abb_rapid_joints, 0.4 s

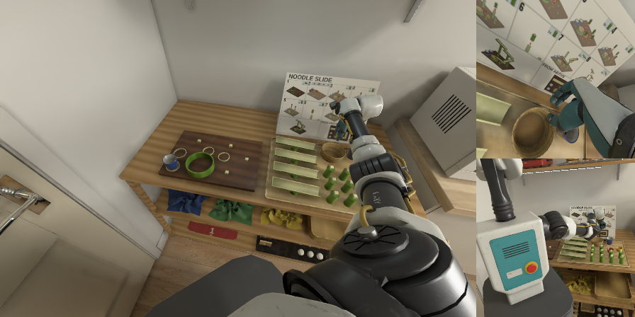R joints 33 56 47 37 -64 17, 406 -755 897, -7 8 -99, 64 -76 -11, 22, tips 15 28 124, 24 65 125, 6 66 125, -10 40 66, -22 39 59. Torso joints 352. Base. Head -29 47. Camera 77 -45 1450, 57 -32 -75, -48 -88 1
MoveAbsJ [32.6,56.4,47.4,36.6,-63.6,17.5], vmax, fine, tool0;
g_MoveTo 22.4;
Set_thumb [15.2,28.0,124.3];
Set_index [24.0,65.1,125.5];
Set_middle [6.2,65.6,124.9];
Set_ring [-9.6,40.2,65.7];
Set_little [-21.5,39.3,59.4];
Set_torso [352.0];
Set_base [0.0,0.0,0.0];
Set_head [-28.6,46.9];

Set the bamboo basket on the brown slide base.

MoveAbsJ [34.9,53.5,40.8,34.6,-58.8,14.7], vmax, fine, tool0;
g_MoveTo 10.5;
Set_thumb [15.2,34.2,124.3];
Set_index [24.0,56.8,125.6];
Set_middle [6.2,59.8,124.9];
Set_ring [-9.6,40.7,65.6];
Set_little [-21.3,39.3,59.2];
Set_base [0.0,-0.3,0.0];
